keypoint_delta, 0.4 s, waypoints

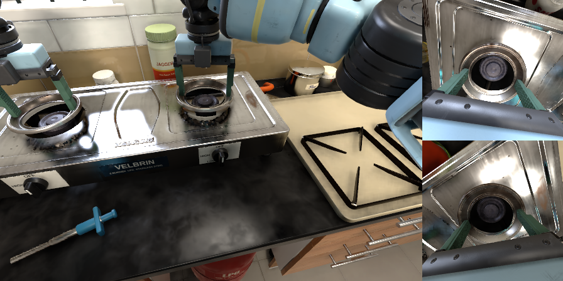R -14 262 435, 1 100 -1, 100 -1 -5, 102. L -362 258 359, 0 100 0, 98 0 21, 102. Base. Head -12 45. Camera 1232, 0 71 71, 100 0 0

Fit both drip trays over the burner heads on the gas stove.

R498520505493501502508501501 L499525507508500503493500500 B500500500 E501500
